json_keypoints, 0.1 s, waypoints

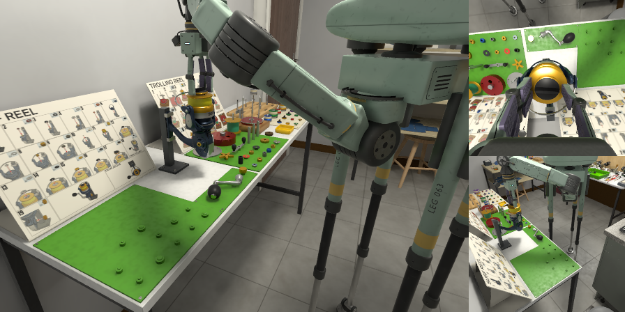R 469 -393 288, 0 0 -100, 88 47 0, 54. Base. Camera 791 367 431, -46 -79 -41, -87 50 1
{"arm": {"points": [468.5, -393.3, 408.1, 436.2, -410.9, 288.0, 501.4, -375.8, 288.2]}, "base": [0.0, 0.0, 0.000]}

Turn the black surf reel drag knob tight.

{"arm": {"points": [468.7, -393.1, 408.7, 455.3, -427.3, 288.7, 482.9, -358.6, 288.8]}, "base": [0.2, 0.8, 0.000]}
